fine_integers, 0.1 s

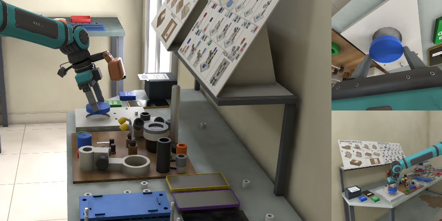R 637 236 70, 29 -20 -94, 55 83 -1, 79. Camera 51 -1216 637, 47 81 -35, 87 -49 4
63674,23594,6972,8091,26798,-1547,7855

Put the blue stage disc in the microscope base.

63782,24254,5833,8060,26813,-1448,7000
